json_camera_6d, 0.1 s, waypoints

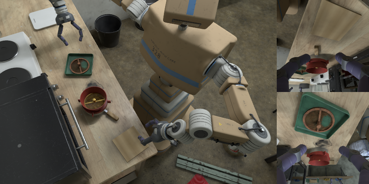R -351 -276 1146, 23 85 47, 91 -36 22, 59, tips 0 -38 146, 0 38 146. L 25 170 911, -53 15 84, -50 74 -45, 46, tips 0 31 146, 0 -31 146. Base. Camera 1823, 5 -50 -87
{"right": {"position": [-0.351, -0.276, 1.146], "rotation": [-0.358, -0.372, 0.857, 0.905, -0.363, 0.221], "gripper": 0.059, "thumb": [0.000, -0.038, 0.146], "index": [0.000, 0.038, 0.146]}, "left": {"position": [0.025, 0.170, 0.911], "rotation": [0.684, 0.657, 0.316, -0.502, 0.739, -0.450], "gripper": 0.046, "thumb": [0.000, 0.031, 0.146], "index": [0.000, -0.031, 0.146]}, "base": [0.000, 0.000, 0.000]}

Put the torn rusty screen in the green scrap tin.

{"done": true}
